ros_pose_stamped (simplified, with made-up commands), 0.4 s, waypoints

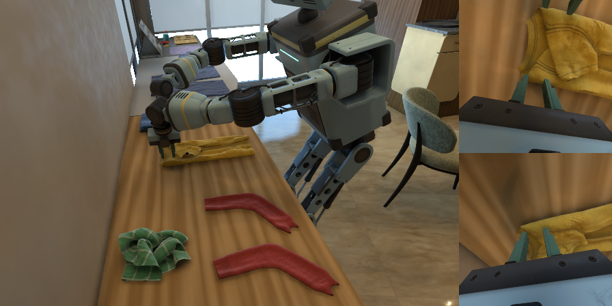R 628 -95 850, -1 20 -98, -100 4 2, 30. L 641 43 853, 1 -21 -98, -100 4 -1, 30. Base. Camera 582 987 1445, -16 -82 -55, -98 21 -4
right_pose: {position: {x: 0.6282, y: -0.0950, z: 0.8502}, orientation: {x: -0.690, y: 0.717, z: 0.075, w: 0.067}}
right_gripper: {position: 0.0303}
left_pose: {position: {x: 0.6409, y: 0.0426, z: 0.8534}, orientation: {x: 0.690, y: -0.716, z: 0.077, w: 0.070}}
left_gripper: {position: 0.0298}
base: {forward: 0.0000, left: 0.0000, turn_left: 0.000}

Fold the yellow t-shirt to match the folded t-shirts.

right_pose: {position: {x: 0.6298, y: -0.0880, z: 0.8229}, orientation: {x: -0.691, y: 0.716, z: 0.071, w: 0.068}}
left_pose: {position: {x: 0.6410, y: 0.0392, z: 0.8230}, orientation: {x: 0.691, y: -0.716, z: 0.072, w: 0.066}}
